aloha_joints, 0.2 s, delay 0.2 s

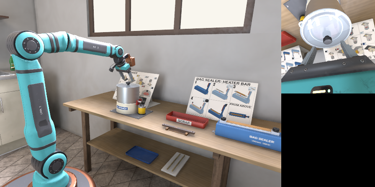R joints -16 -9 107 -2 52 5, 655 161 254, 50 11 -86, -20 98 1, 80. Base. Camera -78 -969 470, 59 77 -24, 80 -60 2
[-0.276, -0.162, 1.862, -0.041, 0.901, 0.090, 0.73, 0.000, 0.000, 0.000]

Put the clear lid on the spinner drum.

[-0.282, -0.254, 1.869, -0.044, 0.987, 0.087, 0.73, 0.000, 0.000, 0.000]
